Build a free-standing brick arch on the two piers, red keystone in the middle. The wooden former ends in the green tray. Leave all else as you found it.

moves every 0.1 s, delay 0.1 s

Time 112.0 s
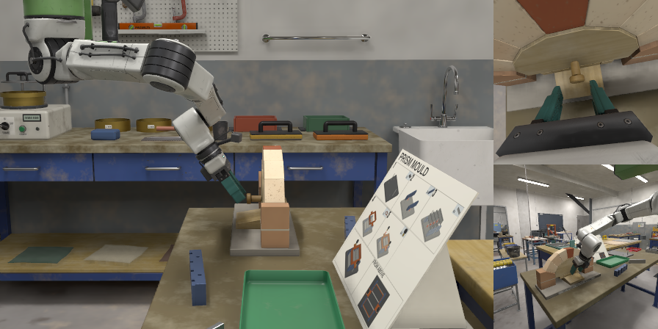C510 R496594640558582500499500400053e459506568

R505504498
R510509496
R514513496
R515514497
R514513499e503505504
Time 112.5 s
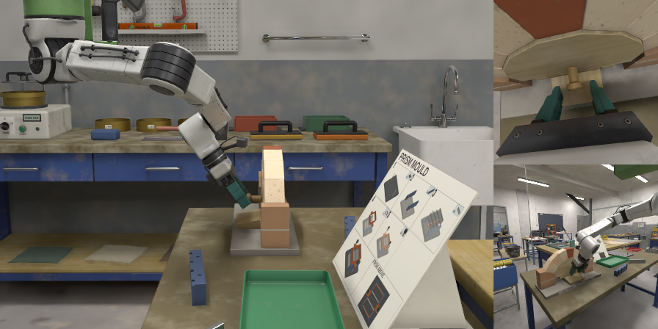C510 R501598639558582500499500400053e459507568

R512510500500500500460
R509506500500499500460
R506505500500500500460
R503503500500500500460
R501501500500500500460
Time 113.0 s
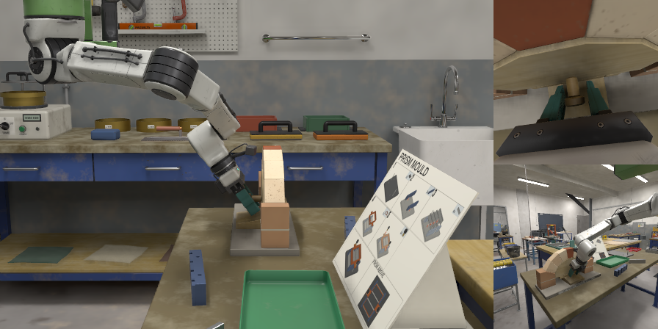C510 R506603638558582500500500400041e460510569

hold
hold
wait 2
R498500500
R497500500
R496500500
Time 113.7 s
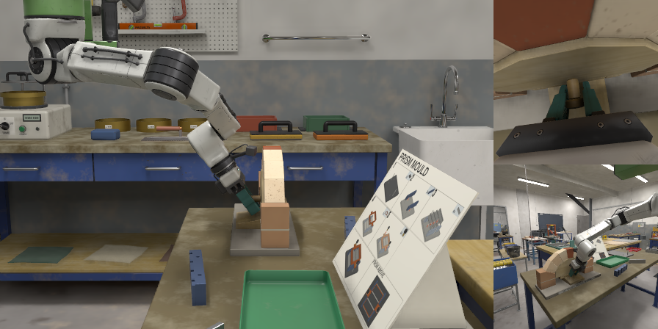C510 R506603638558582500500500400029e460510569

R496500500
R494501500
R491501500
R486502500
R483503500
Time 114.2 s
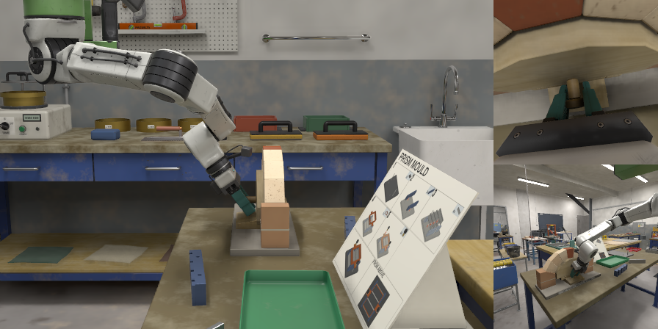C510 R502604638558582500500500400029e459511569

R479504500e498505499
R477504500e498505499
R475504500e497507497
R475503500e497507497
R480497501
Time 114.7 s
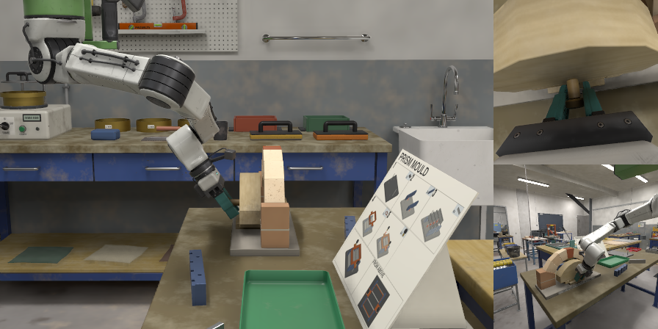C510 R491606638558582500500500400029e458514567

R487490501
R491485500
R492482499
R491480499
R489476499
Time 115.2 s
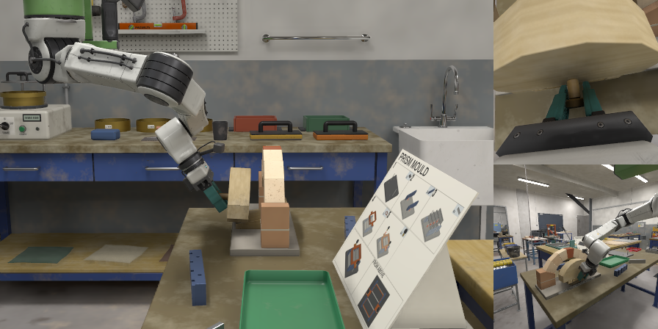C510 R484600638557582500500500400029e457513566

R489471497e498479496
R490467493
R494463483
R497459473
R501459463e462450469
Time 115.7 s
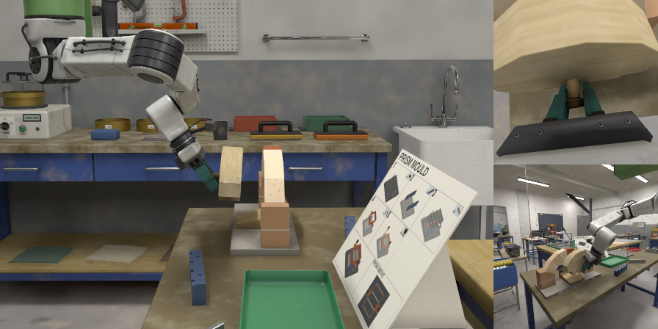C510 R479584633557582500500500400029e454501561

R505462457e453447469
R508467452e445451470
R510470450e437468468
R511474447e433485469
R512477446500501498500e435494473
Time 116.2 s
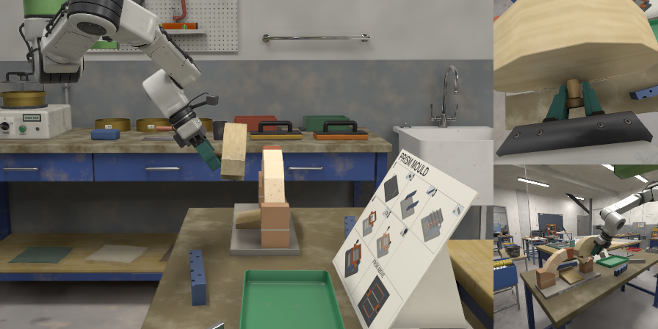C510 R483567610557582500500500400029e428477545

R512481445500501497500e439501478
R513484444e446501484
R513488443e452507487
R513490443500500497500e460506492
R512493443e469503496
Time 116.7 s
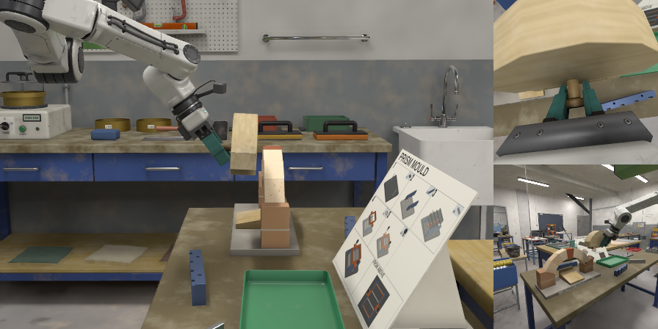C510 R489559581558582500499500400029e398476534

R512496443500501497500e477501498
R513499443e483508497
R514502443
R514504443499500498500
R514507444499500497500
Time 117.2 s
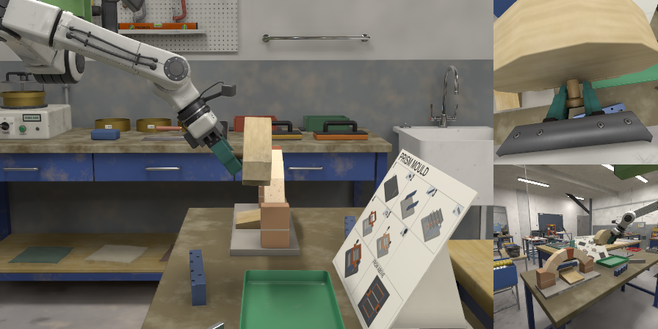C510 R496559551560580500499500400029e387480532

R514510445
R515513445500501497500
R516516447
R517519448
R518522451499500498500
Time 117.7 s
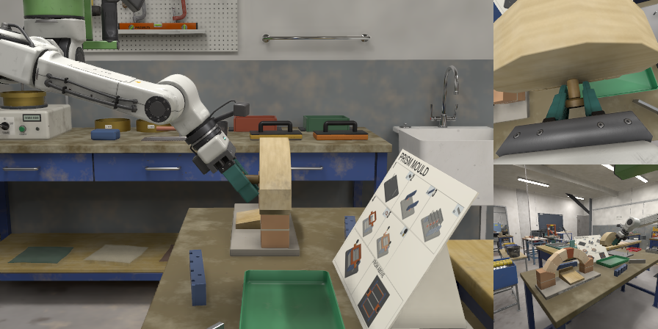C510 R503566522562579499498501400029e386500529

R518525453499501497500
R518529458
R516530465
R512527478
R507520488499500498500
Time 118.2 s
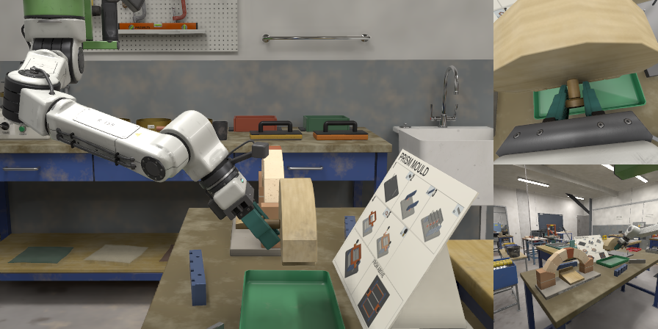C510 R512582500563578499497501400029e399520532

R504509496
hold
R500497501
hold
hold
R500506500
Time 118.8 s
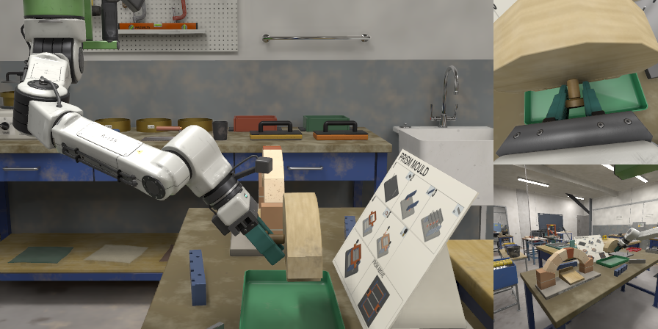C510 R513586498564577498497500400029e402525534

R501516501
R501529502500500501500
R501536502
R500538501500500501500
R500532500500500501500
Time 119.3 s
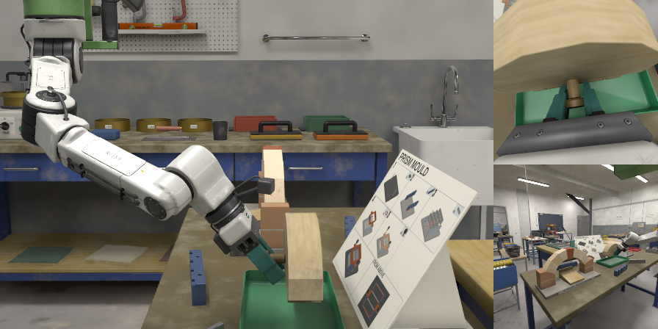C510 R513595498562578498497500400029e406531536

R500523500
R500518500
R499513500
R499509500
R500506500
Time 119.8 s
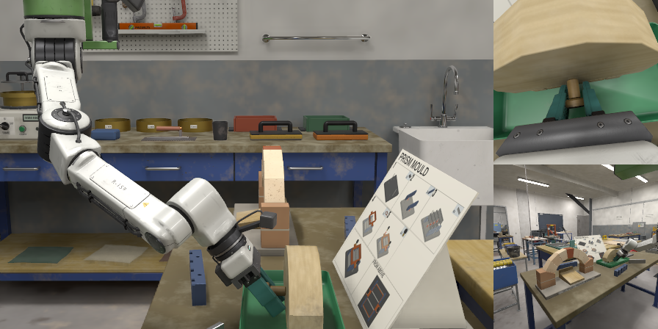C510 R514610498561579498497500400029e410539541

R500504500
hold
R499502501
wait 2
R500503501500500501524
hold
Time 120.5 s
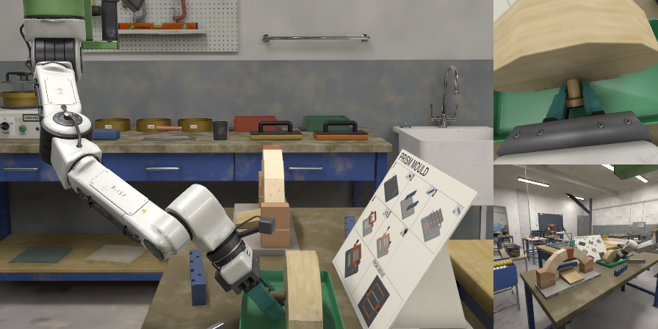C510 R514612498562579498497500400029e411541542

hold
hold
hold
hold
hold
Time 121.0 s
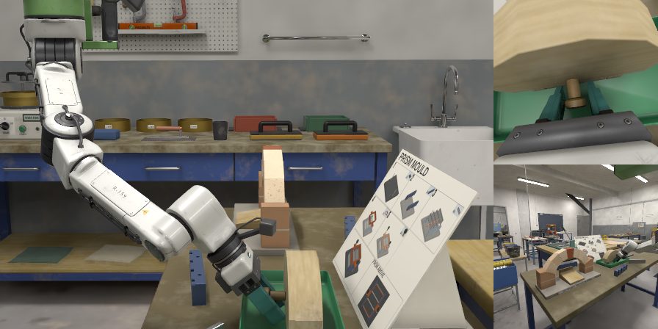C510 R514613498561579498497500400048e411541542

hold
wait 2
R495493500
R489485500
R482474500
R477467501
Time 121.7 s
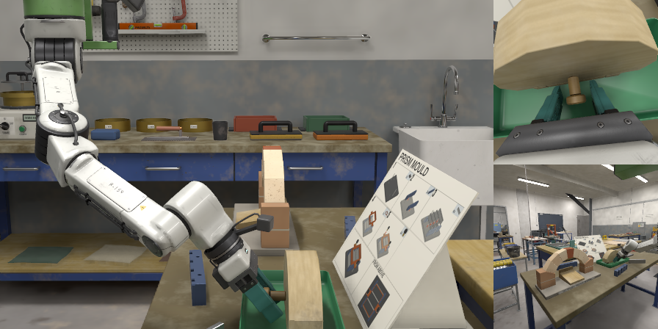C510 R512610498561579498497500400053e408539540

R474462500
R474463500
R479471501
R485480501
R493490500
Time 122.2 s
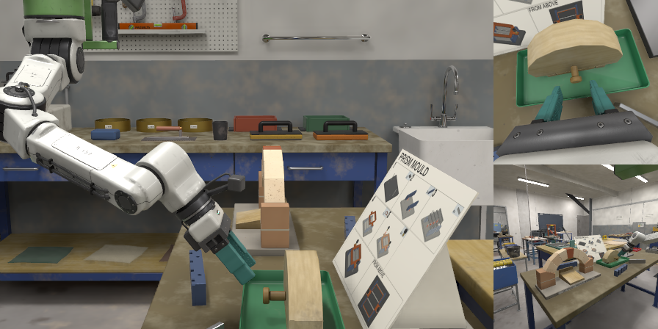C510 R500593499561579498497499400053e390527533

hold
hold
hold
hold
hold
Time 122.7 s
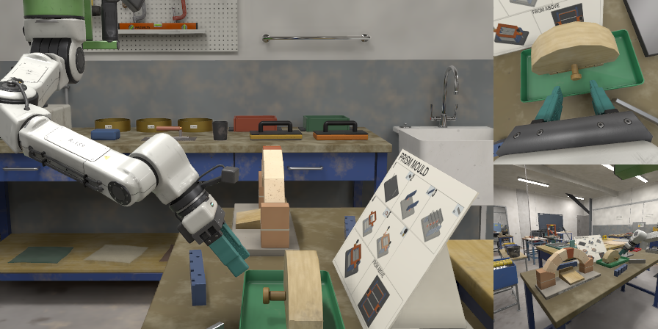C510 R498590499561579498497500400053e388525532

hold
hold
hold
hold
hold
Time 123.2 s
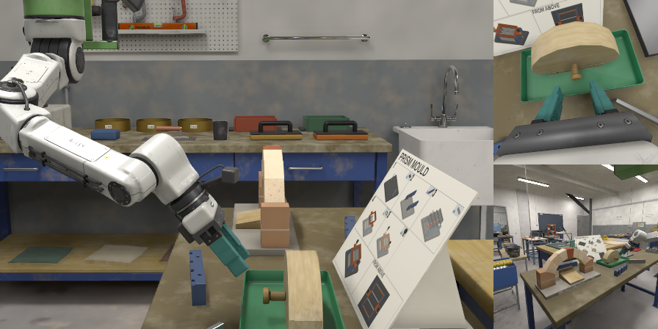C510 R498590499561579498497500400053e388525532

done
